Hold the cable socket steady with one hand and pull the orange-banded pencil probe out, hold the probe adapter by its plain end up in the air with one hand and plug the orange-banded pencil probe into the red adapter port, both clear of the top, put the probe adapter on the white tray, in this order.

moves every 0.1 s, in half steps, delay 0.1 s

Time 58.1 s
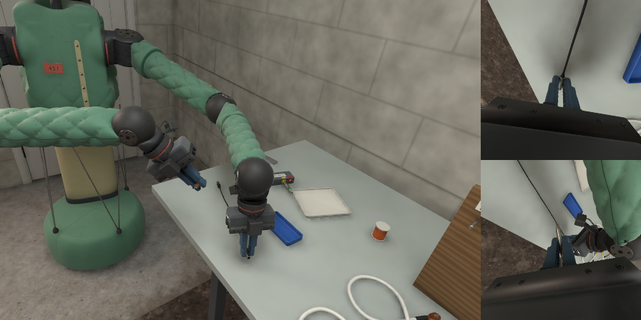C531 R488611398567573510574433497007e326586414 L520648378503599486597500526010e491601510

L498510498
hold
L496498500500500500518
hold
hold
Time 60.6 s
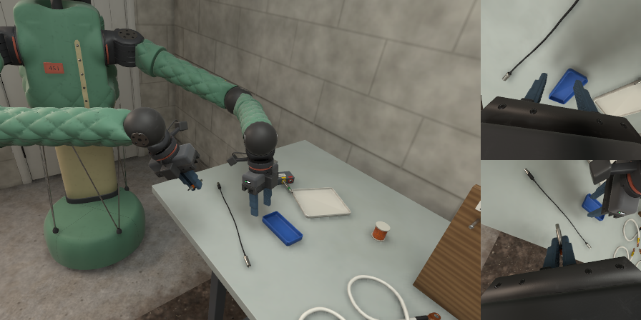C531 R484618407551584521585455474007e331585415 L530638414514599491560498580052e509603544

R488510520512508514500 L515496570500466500504e512502542
R488512520514508516500 L515494570500464498500e510504544
R490512520514508516500 L515494570500466498503
R490510520514508514500 L517496572500466500500
R488510520512508514500 L517496572500466500503
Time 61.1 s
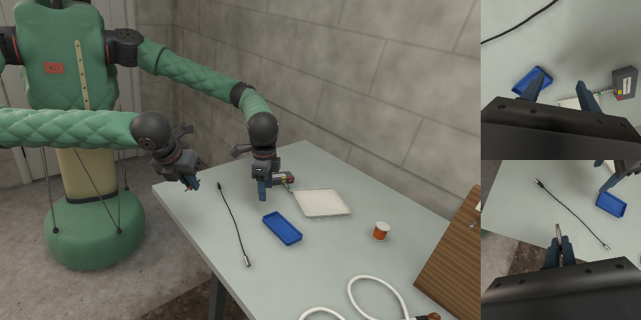C531 R482622412540587529588471463007e334585417 L535637433518598496531498595062e513602560

R488512520512506514500 L515492570498466498500
R488510520514506514500 L513494570500464498503
R488510520514508514500 L513494568500466498500
R488510520514508514500 L515496570500466498504
R488512520514506514500 L515496570500466500500
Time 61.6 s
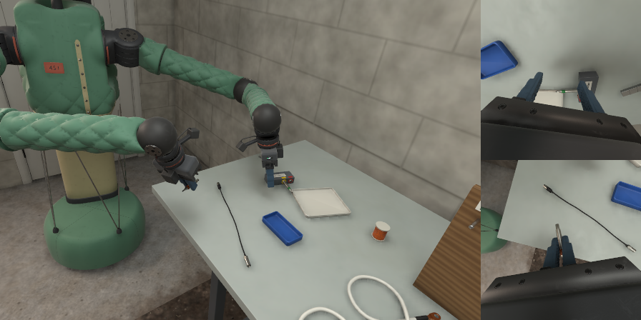C531 R479626417531587538588489454007e337587419 L540637452520598501497499600068e516602577

R488510520512506514500 L513496566500468500500e504490536
R488510520512508514500 L511494554500474498500e502494528
R490508518512508514500 L506492540500480498500e500500516
R492508514510506512500 L502496524500488500500
R492504512508504508500 L500496512500494500500
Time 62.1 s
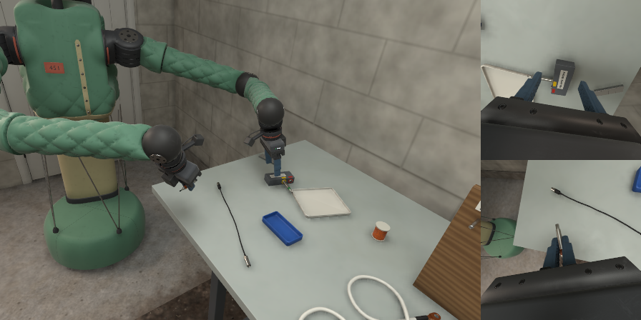C531 R477630422522586547585506448007e339589420 L544637468520598506471500596072e517599589

R494502510506502506500 L498496504
R494500508504502504500 L498496502
L498496502
R496496502
hold
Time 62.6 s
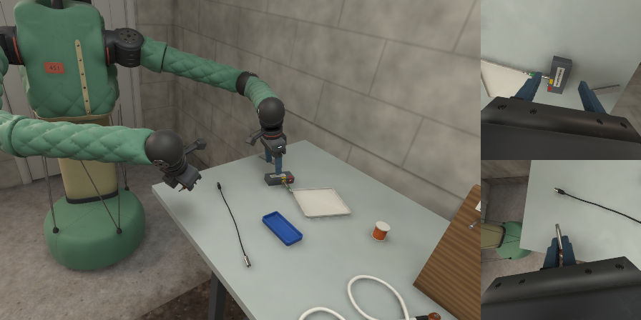C531 R476632424519584551583514446007e340590421 L544637470520598507468500595072e518599591

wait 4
R496496500
hold
hold
R498498500
hold
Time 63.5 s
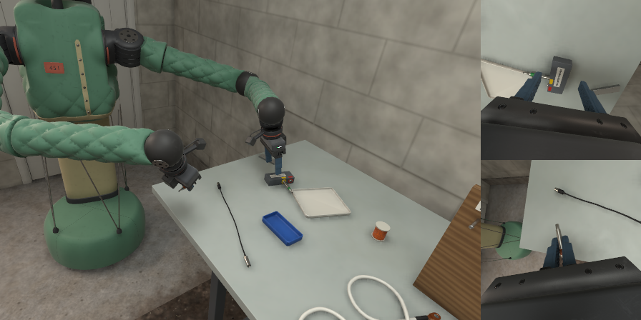C531 R476632424519584550583514446007e340590421 L544637469520598507468500595072e517599591

L498506502
L500526502
L500540500500500500491
L498546500
L498540502500500500488
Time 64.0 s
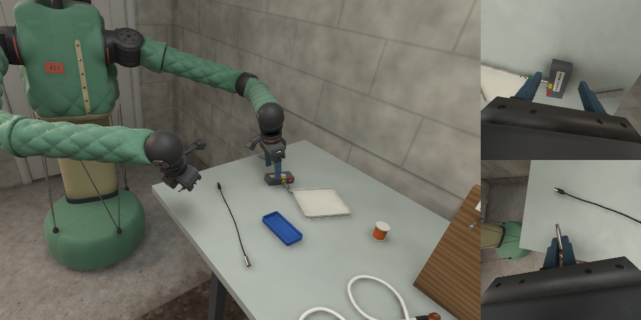C531 R476632424519584550583514446007e340590421 L544643469520598507468500595072e517600591

L498522502
L498506500
hold
hold
L498496502500500500460
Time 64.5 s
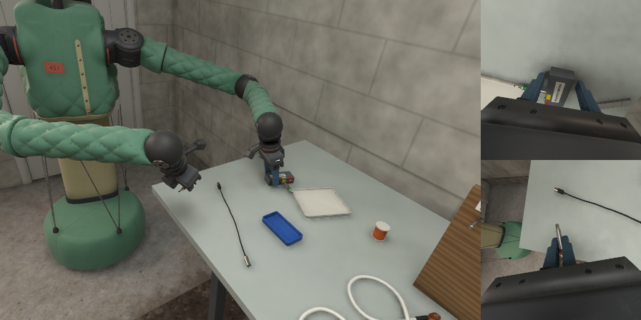C531 R476632424519584550583514446007e340590421 L544649469519598507468500595060e517602591

L498496502500500500460
L498496502500500500460
L498496502500500500490
L498496502500498500490
L498496500500498500490
hold
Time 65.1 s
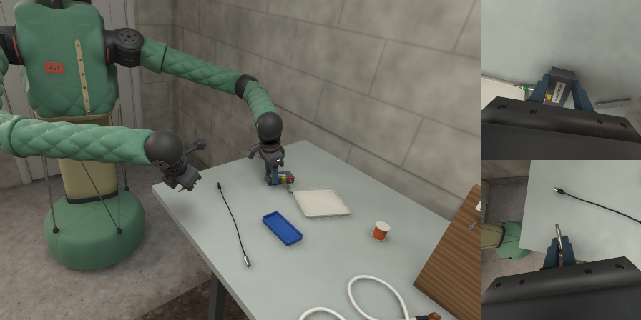C531 R476632424519584550583514446007e340590421 L545649470519598507468500595043e517602591

hold
hold
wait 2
L494476502500502500500
L488456500500504498500
L466450498498514496500
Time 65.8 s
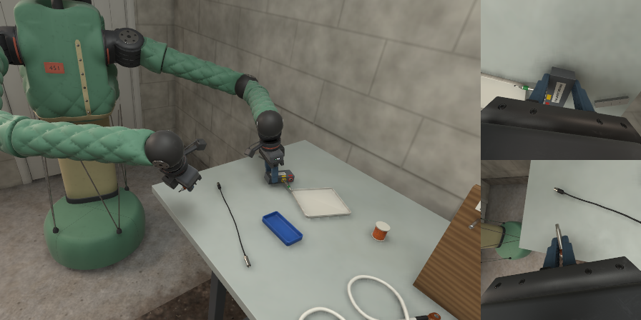C531 R476632424519584551583514446007e340590421 L544646469519598507469500595043e517602591

R496494502 L440454497498526494500e502490496
L424466495500532492500e502492496
L416478493500534492500
L416488493500534492500
L414486491498534492500
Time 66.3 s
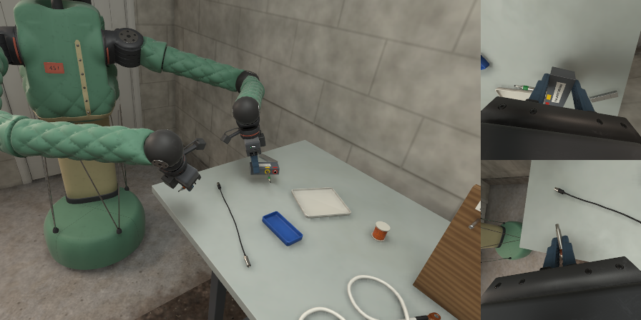C531 R476632424519584551583514446007e340590421 L526638468527596500495502600043e517599594

L412486491498536492500
L412486493500536492500
L412486493500536492500
R498496502 L412486491498536492500
R502498508 L414486491498534492500e500506482
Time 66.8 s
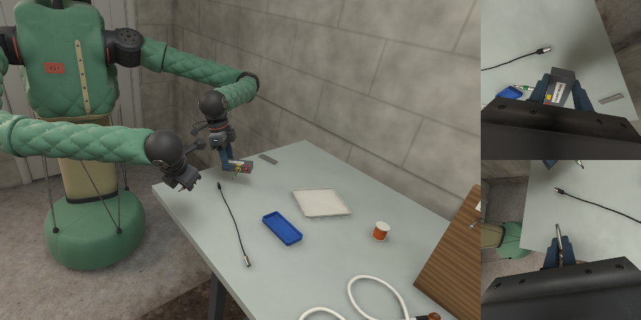C531 R476632424519584551583514446007e340590421 L503635466532594488529502596043e517600593

R506498516 L416486493500534492500
R510496522 L430488495500528494500
R514496528 L446490495500520496500
R514496528 L466492498500514496500
R512496524 L484494500
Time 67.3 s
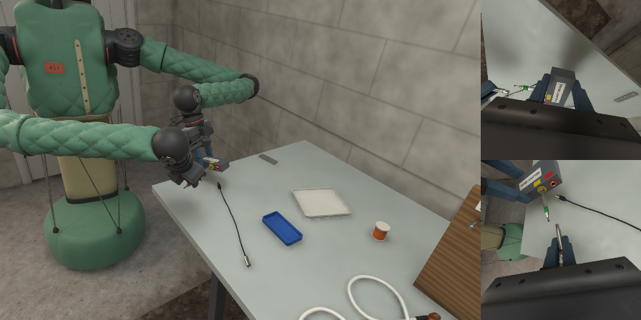C531 R479632429519584550583514446007e343590423 L484633464534592479553500585043e517601589

R508496518 L490494500498502500500
R504496512
R500496508
hold
R498496502
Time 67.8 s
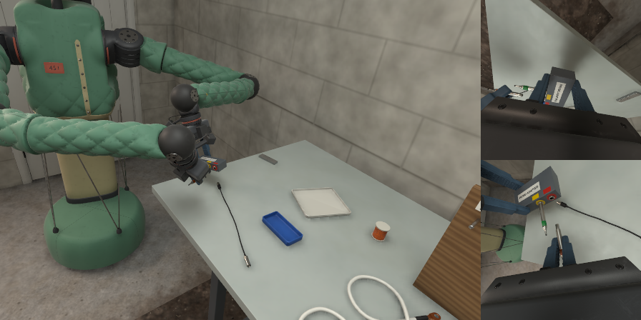C531 R482632433519584550583514446007e345590424 L483633464533592478554500584043e517601588

hold
hold
hold
R504496514
R512496526502502500500
R516498532
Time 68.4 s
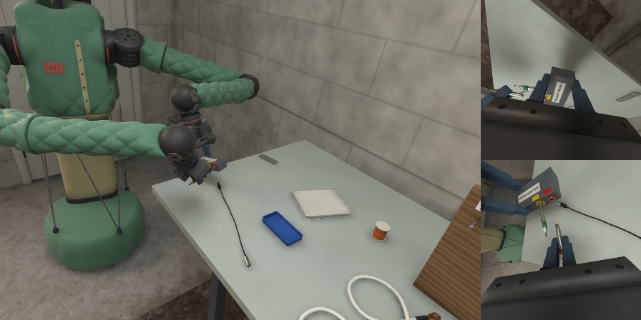C531 R482632434519584551583514446007e346590424 L483633464533592478554500584043e517601588

R518498534
R516496532
R512496524
R506496514
R500496510
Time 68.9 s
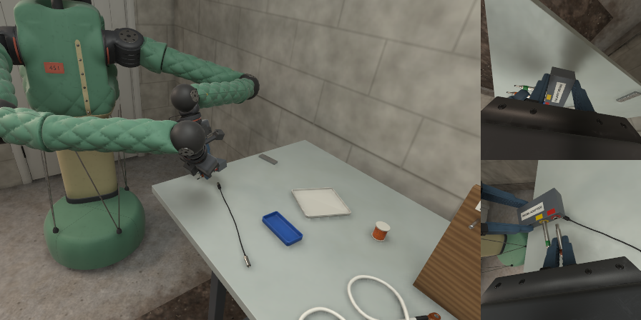C531 R487632442519584551583514446007e350591427 L483633464533592478554500584043e517601588

R498496506
hold
R498496502
R498496502
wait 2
R498496504
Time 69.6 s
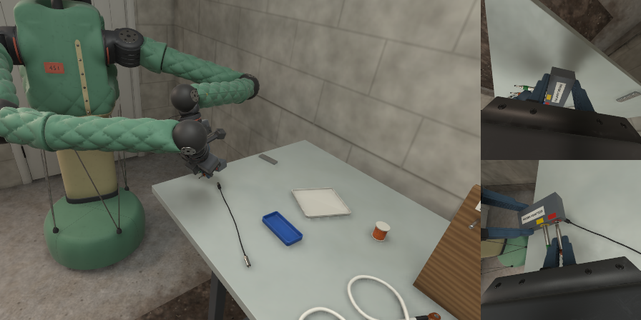C531 R488632443519584551583514446007e351591428 L483633464533592478554500584043e517601588

hold
R500496506
R500496506
R502496508 L498496502500502498500
R502496510
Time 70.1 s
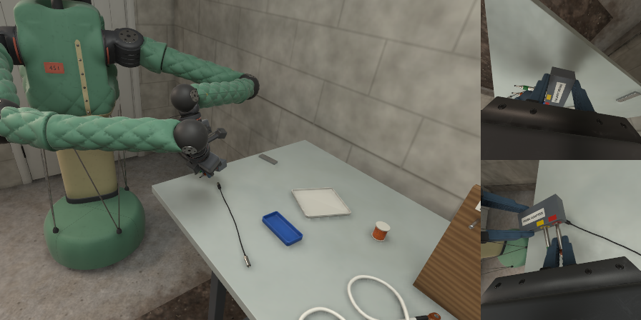C531 R489632444519584551583514445007e351591428 L483633464534592478554500584043e517601588

R504496514 L498496500500504500500
R506496516 L498496500498506500500
R508496520 L498496500498508500500
R508496524 L498496500498512502500
R508496522
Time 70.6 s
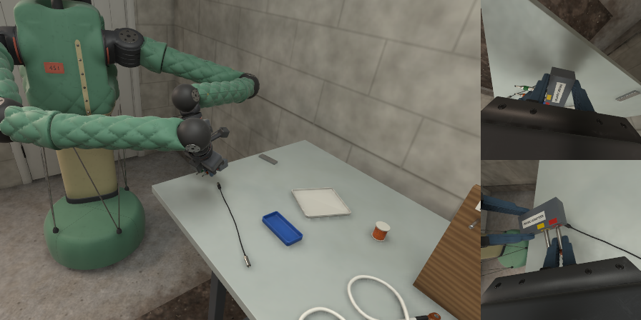C531 R491632446519584550582514445007e353591429 L484633465534591478555500583043e517601590

R506496520
L492496494498508500500
R502496514 L492496492
R496496506 L490496490498506500500
R492496500 L488496490500502500500
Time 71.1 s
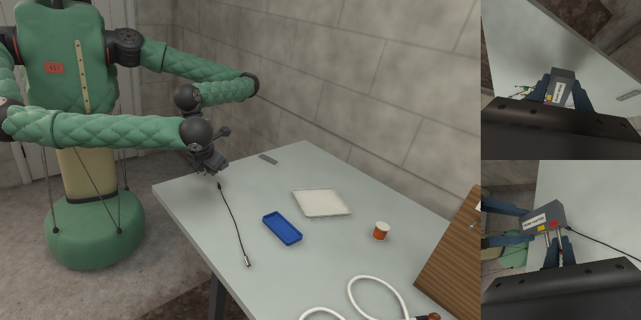C531 R491632447519584550582514445007e354590430 L485633465533591477556500583043e517600591

R490496496 L488496490500498500500
R490496494 L492496494500496500500
R492496496 L496496498
R494496496
R494496498
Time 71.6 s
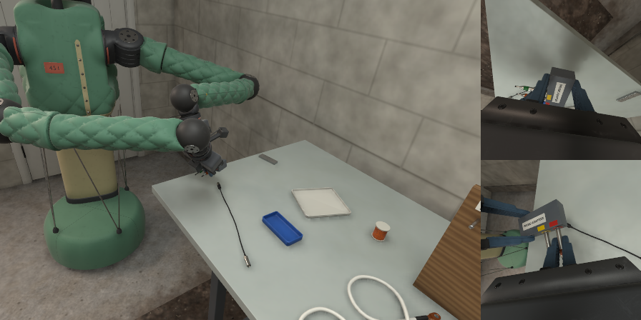C531 R490632445519584551583514445007e352591429 L483633463534592478555500584043e517601588

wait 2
R496496500
R498496502498500500510
hold
R496496502
hold
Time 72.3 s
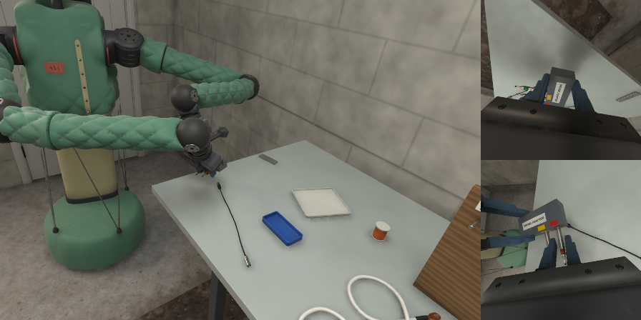C531 R490632446519584550582514445017e352591429 L483633464534592478554500584043e517601588

hold
hold
R494484494
R492470486
R488454476
R484444470500500500507 L500496500500502500500
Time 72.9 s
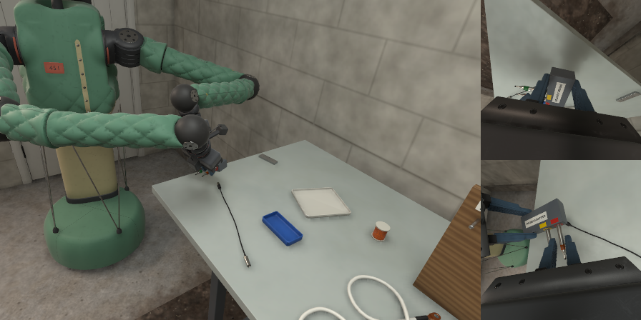C531 R489627442519584550583514445017e351588428 L483633464534592478554500584043e517601588

R478442464 L518496500500506500500
R474450466500498500513 L540498498502510500500
R476462474 L566500495502514502500
R480476482 L588500493504518502500e502482526
R486486492 L602502491504520502500
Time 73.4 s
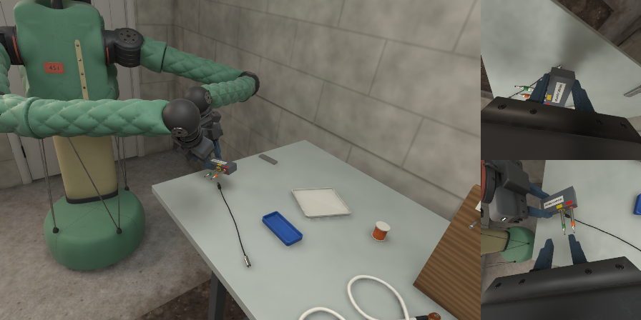C531 R483616435519584551583514446030e348582425 L495634462530593478562499579043e517599592

L604502491504522502500
L604502491504522502500
R498498500 L604500491502522502500
L604500491504522502500
R496496502 L604500491504522502500
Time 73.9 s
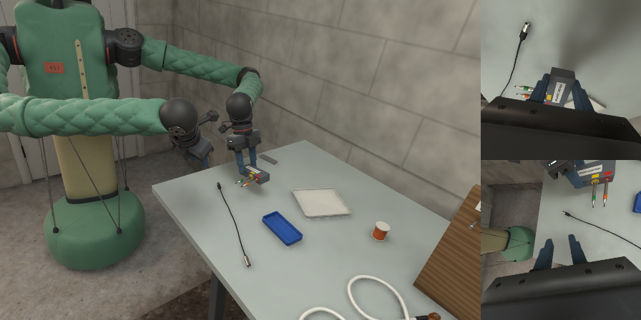C531 R483615434519584551583514446030e346582424 L524636459522595476577498564043e518595598

L604502491504522502500e502502472
L604502491504522502500
L604500491504522502500
L606500493504522502500
L604502491504522502500
